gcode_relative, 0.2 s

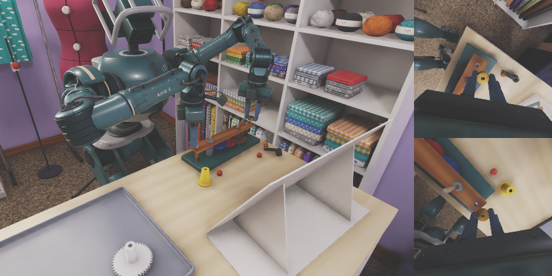R 394 -87 106, 0 1 -100, 78 -62 0, 25. L 447 178 109, -1 -3 -100, 98 18 -1, 25. Base. Camera 843 -605 520, -52 69 -51, 78 62 4

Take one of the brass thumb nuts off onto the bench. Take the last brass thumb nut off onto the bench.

T1 G91 G1 X-1.2 Y-26.6 Z-32.2 A0.1 B-0.1 C-2.9 S0.0
T2 G91 G1 X35.9 Y-17.4 Z-11.3 A0.0 B0.0 C0.0 S0.0
